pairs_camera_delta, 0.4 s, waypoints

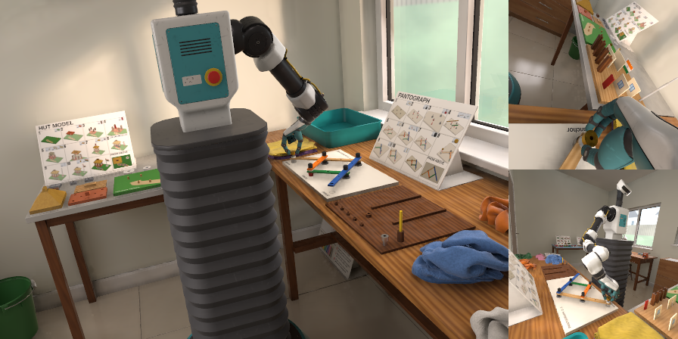R 167 -78 1850, 10 95 30, -96 1 29, 18, tips 15 30 124, 23 63 125, 6 63 125, -10 43 56, -22 42 51. Base. Camera 634, -12 -93 -34

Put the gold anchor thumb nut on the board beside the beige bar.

position x=+1 y=+5 z=+1 rotation rx=+1.6 ry=+0.2 rz=-1.1 grip=-15 thumb thumb_x=+2 thumb_y=+16 thumb_z=-5 index index_x=-1 index_y=-10 index_z=-3 middle middle_x=+0 middle_y=-5 middle_z=-2 ring ring_x=+0 ring_y=+0 ring_z=+1 little little_x=+1 little_y=-1 little_z=+0 | base forward=+0 left=+0 turn_left=+0.0
